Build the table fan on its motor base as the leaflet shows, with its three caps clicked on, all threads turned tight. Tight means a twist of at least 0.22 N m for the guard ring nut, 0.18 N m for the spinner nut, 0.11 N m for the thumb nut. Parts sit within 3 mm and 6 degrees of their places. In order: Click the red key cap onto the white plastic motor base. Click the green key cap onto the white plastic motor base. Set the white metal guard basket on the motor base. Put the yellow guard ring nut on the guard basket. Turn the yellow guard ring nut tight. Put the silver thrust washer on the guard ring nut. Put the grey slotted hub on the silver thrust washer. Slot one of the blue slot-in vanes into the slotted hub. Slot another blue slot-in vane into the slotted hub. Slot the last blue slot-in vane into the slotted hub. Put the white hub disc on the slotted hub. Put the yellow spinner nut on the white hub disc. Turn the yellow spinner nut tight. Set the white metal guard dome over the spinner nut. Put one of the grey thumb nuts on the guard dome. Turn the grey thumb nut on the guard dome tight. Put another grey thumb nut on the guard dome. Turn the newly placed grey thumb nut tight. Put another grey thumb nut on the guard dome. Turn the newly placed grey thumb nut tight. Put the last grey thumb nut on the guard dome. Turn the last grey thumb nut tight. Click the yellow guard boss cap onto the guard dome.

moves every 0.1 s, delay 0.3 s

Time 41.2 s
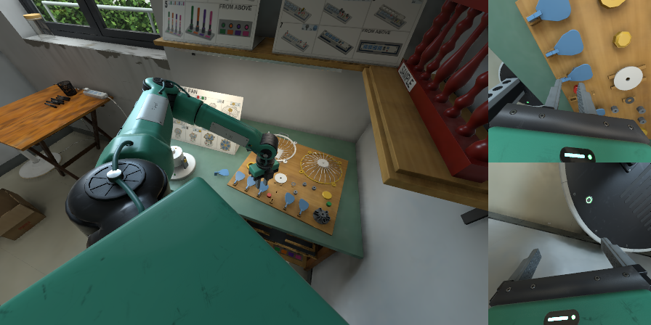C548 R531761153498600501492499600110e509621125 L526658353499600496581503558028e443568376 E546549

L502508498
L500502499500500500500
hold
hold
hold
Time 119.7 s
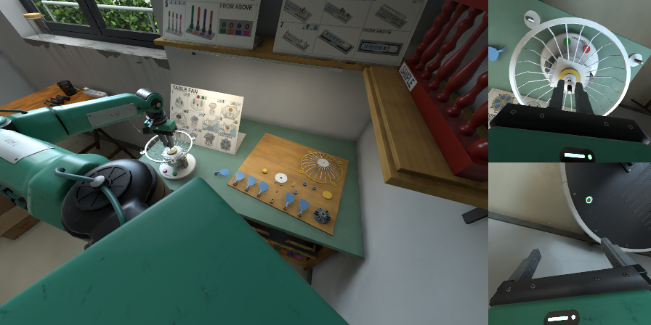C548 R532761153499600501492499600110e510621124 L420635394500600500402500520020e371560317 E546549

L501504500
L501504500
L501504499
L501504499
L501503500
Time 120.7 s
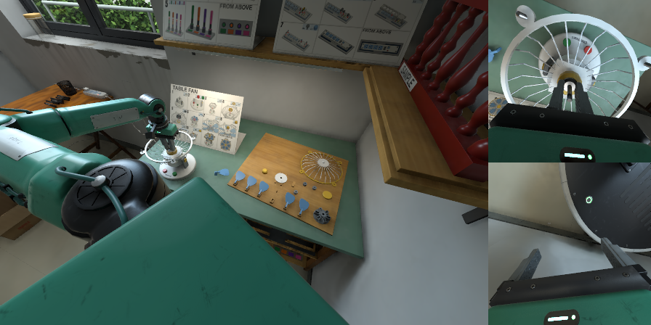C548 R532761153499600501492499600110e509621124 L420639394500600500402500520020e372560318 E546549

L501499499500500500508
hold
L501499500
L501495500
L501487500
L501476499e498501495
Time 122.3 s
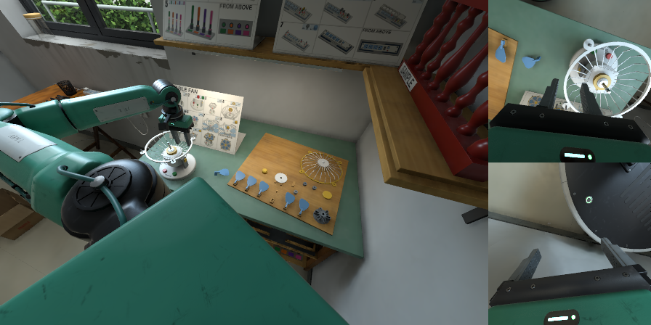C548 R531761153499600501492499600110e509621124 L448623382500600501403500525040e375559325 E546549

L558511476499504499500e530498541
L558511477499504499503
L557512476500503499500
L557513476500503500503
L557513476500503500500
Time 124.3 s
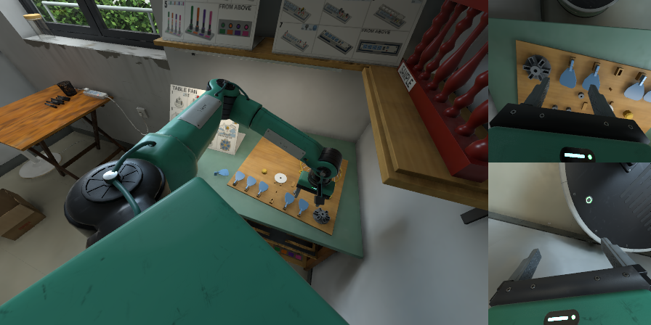C548 R531761153498600501492499600110e509621125 L569651331500600500412500547071e491569374 E546549

L512515495
L503512499
hold
hold
hold
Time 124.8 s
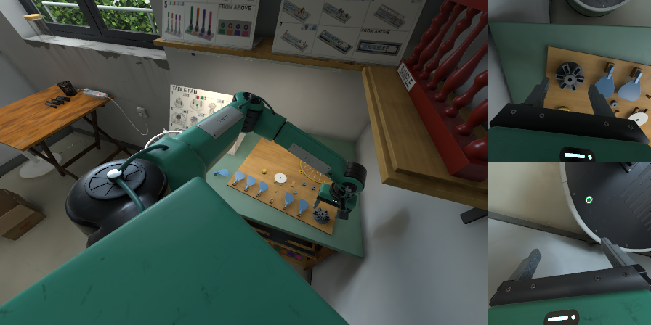C548 R531761153498600501492499600110e508621125 L582659325500600500413500550071e504575368 E546549

L500499500
L500500500
L499505500
L499511500
L499514500
L499514500
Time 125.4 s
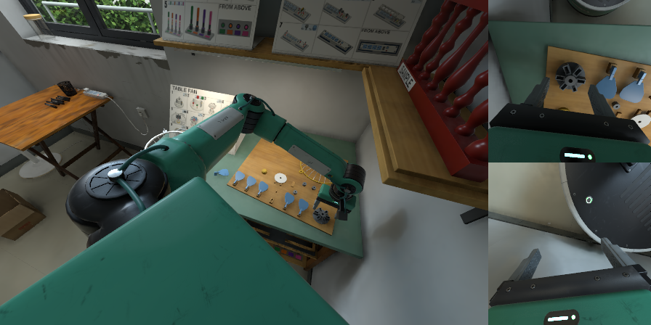C548 R531761153498600501492499600110e509621125 L582660325500600500413500550071e504576368 E546549

L499512500
L500510500
L499506500
hold
L499499500
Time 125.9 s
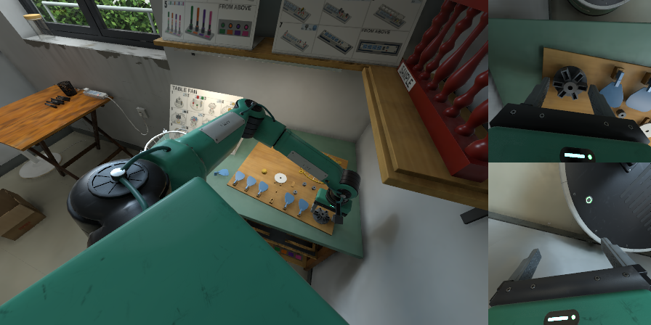C548 R531761153498600501492499600110e509621125 L582668326500600500413500550071e505580366 E546549

L500499500500500501460
L500499500500500501460
L499499499500500500460
L499499499500500499490
L499499499501500500490
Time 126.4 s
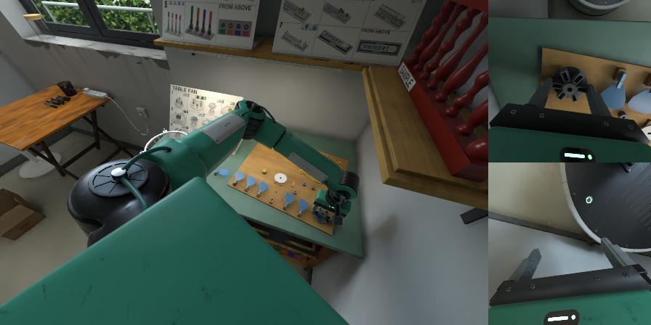C548 R531761153498600501492499600110e509621125 L582668326499600500413500550062e505580366 E546549

L499499500501500500490
hold
hold
hold
hold
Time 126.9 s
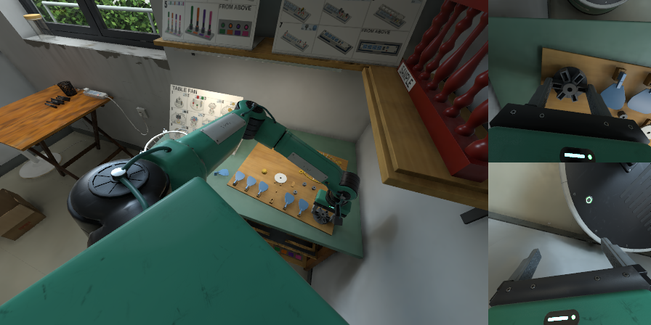C548 R531761153498600501492499600110e509621125 L582668326500600501413500550062e505580366 E546549

hold
hold
hold
L498499499
L497499499
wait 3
L500491500
L498481501
L489471504500498500500
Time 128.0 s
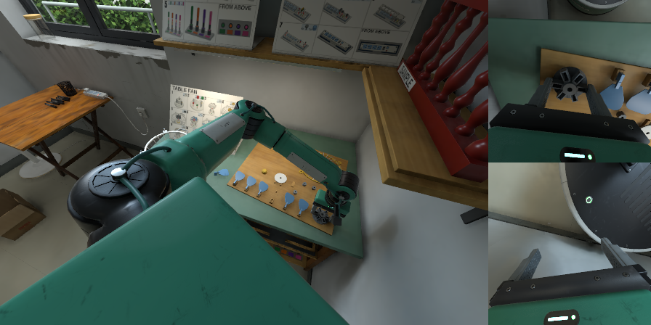C548 R531761153498600501492499600110e509621125 L582668326500600501413500550062e505580366 E546549

L477467508499495500500
L460472515499492500500e462480518
L448479521500490500500
L443483524500488500500
L442484524500488501500
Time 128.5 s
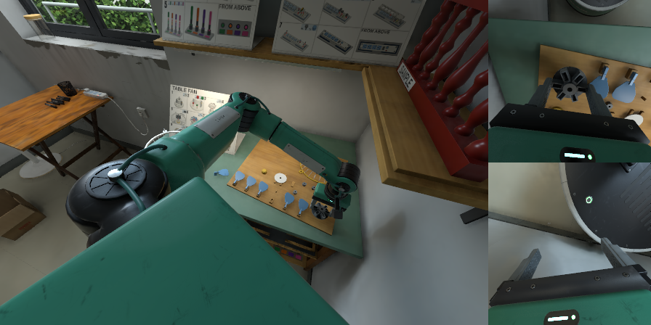C548 R531761153498600501492499600110e508621125 L575656328500600500411500545062e494572373 E546549

L441484524500488501500
L442483523500488501500
L442483523500487501500
L442484523500487501500e431486493
L442484523500488500500e429485487
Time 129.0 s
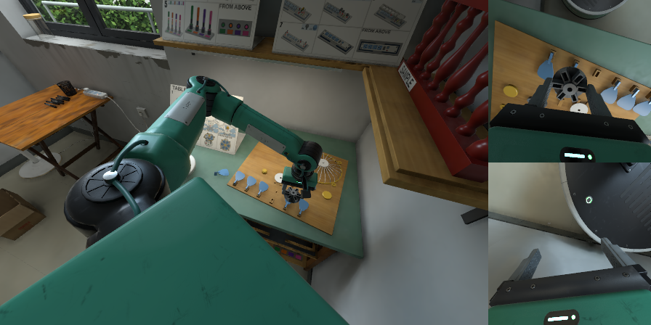C548 R531761153499600501492499600110e509621124 L545647341500600500403500525062e459565378 E546549

L442483523500488500500
L441483523500488501500
L442483523500488501500
L443484523500488501500
L443484522500488501500
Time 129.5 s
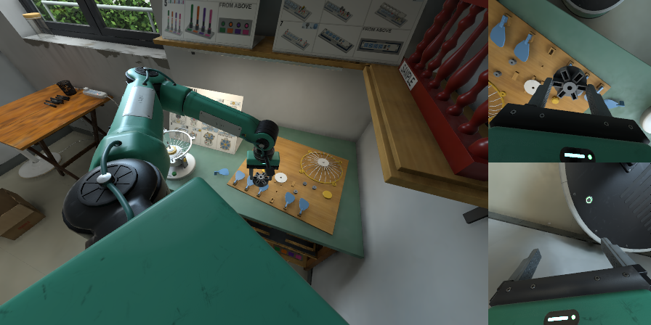C548 R531760153499600501492499600110e509620124 L514637354501600500400501502062e421558370 E546549

L443483523500488501500
L443483523500488501500
L443484523501488500500
L443485522500488500500
L442486523500487501500e471502458
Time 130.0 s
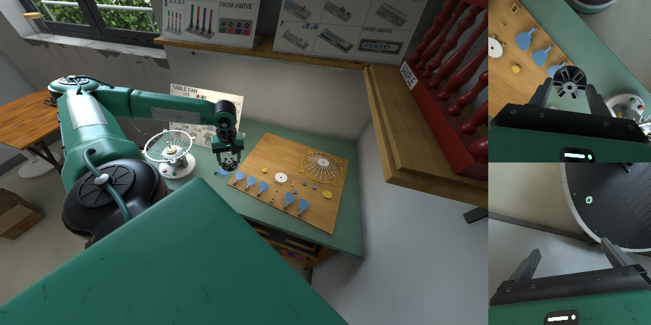C548 R531760153499600501492499600110e509620124 L483628368500600500402500479062e391557347 E546549

L443487523500487501500e476504462
L443490524500488501500e480502466
L443492524500488501500e484503470
L443492524501488501500e488502475
L445493522501488501500e492502481
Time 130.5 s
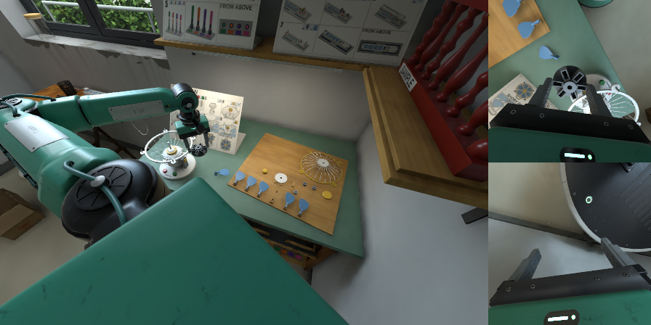C548 R531761153499600501492499600110e510621125 L452622381501600499410500457062e375559325 E546549

L454498519500489501500e494502486
L465503515500492500500
L481510509500496500500
L493513504
L500509501501500501500
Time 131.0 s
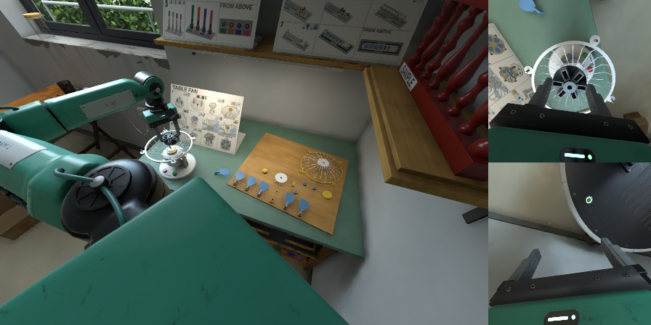C548 R532761153499600501492499600110e510621125 L423620393500600500421500439062e371560316 E546549

hold
hold
hold
hold
hold
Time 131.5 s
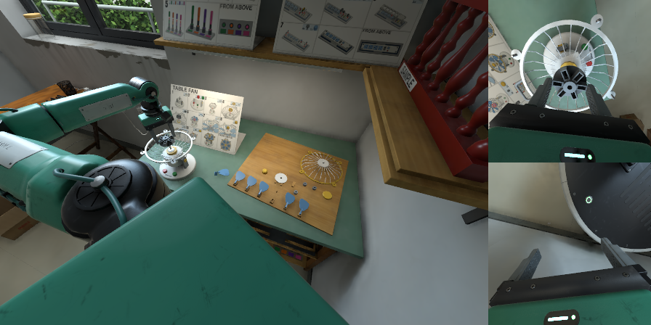C548 R532761153499600501492499600110e510621125 L419624394500600500422500437062e371559315 E546549

L503499500
hold
hold
L501499499
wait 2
L501501500
L501503500
L501505500500499500500
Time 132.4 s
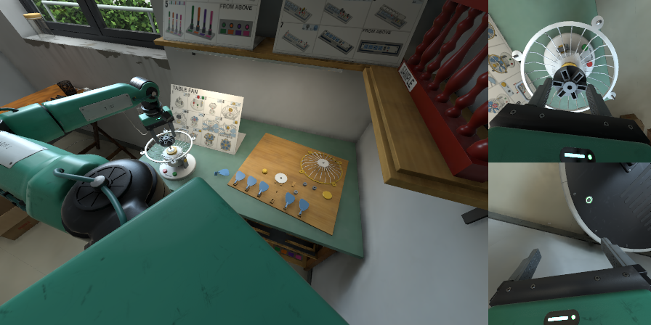C548 R532761153499600501492499600110e510621125 L420624394500600500422500437062e371559316 E546549

L501505500
L501504500
L501504500
L501505499
L501505499
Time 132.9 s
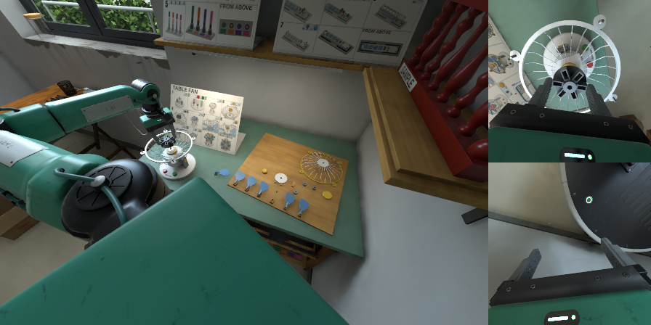C548 R532761153499600501492499600110e510621124 L420627394500600500423500436062e371559316 E546549

L501504500
L501499500
hold
hold
hold
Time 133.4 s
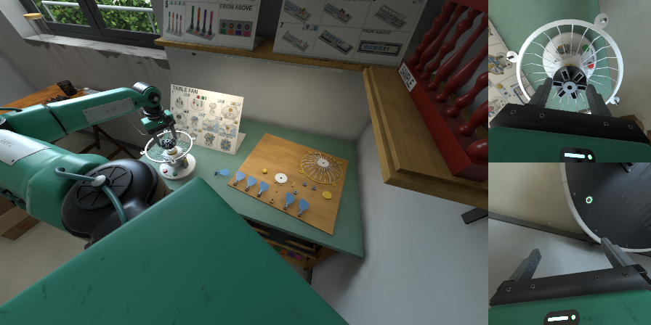C548 R531761153499600501492499600110e510621125 L420629395500600500423500436062e371559317 E546549

hold
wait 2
L501500499
hold
hold
L500499499
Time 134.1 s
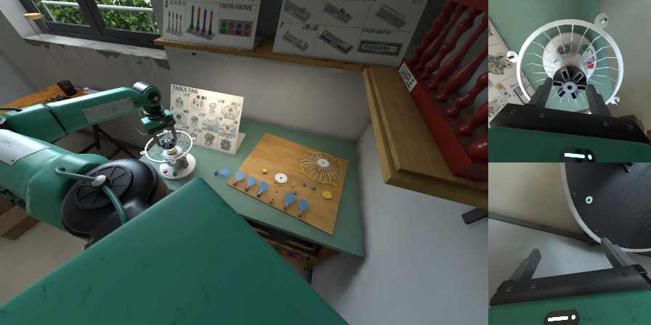C548 R532761153499600501492499600110e510621124 L420629394500600500423500436062e371559316 E546549

hold
hold
hold
L501500499
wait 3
L501500499
L501502499
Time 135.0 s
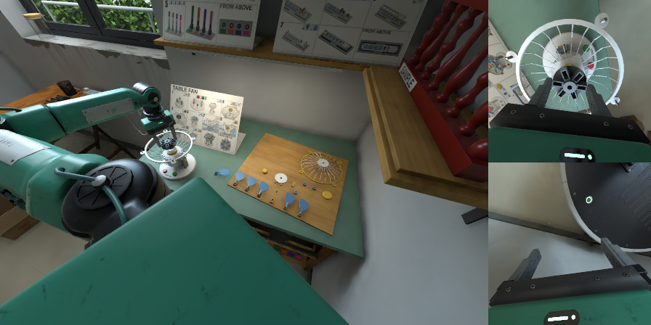C548 R532761153499600501492499600110e510621124 L420629394500600500423500436062e371559316 E546549

L501504499
L501505499
L501505499
L501505499
L501505499
L501504499
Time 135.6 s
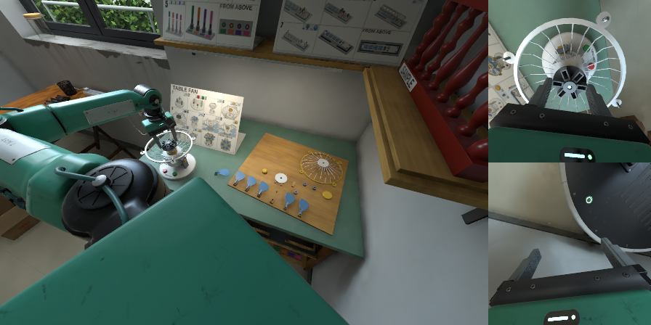C548 R532761153499600501492499600110e510621124 L420632394500600500423500436062e371559317 E546549

L501504499
L501504499
L501503499
L501501499
hold
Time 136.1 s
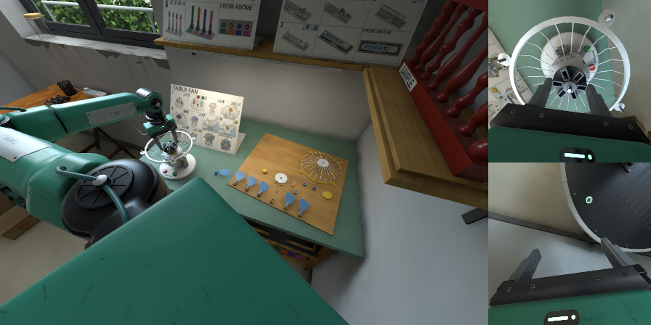C548 R532761153499600501492499600110e510621124 L420635394500600500423500436062e371558317 E546549

hold
L501499499500500500510
L501499499500500500508
hold
hold
L501495500
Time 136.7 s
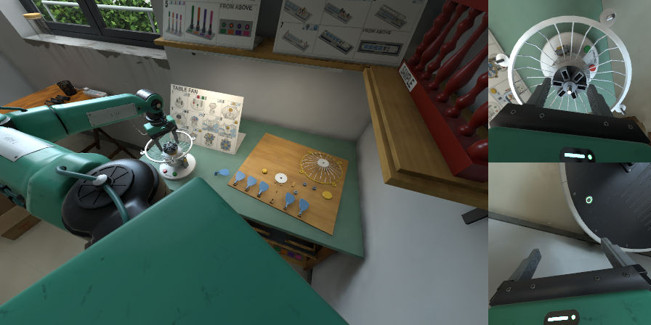C548 R532761153499600501492499600110e510621124 L420635394500600500423500436070e371558317 E546549

L501487500
L502475499e499502497
L505464499e499504497
L517467497498492501482
L537482494495477503500
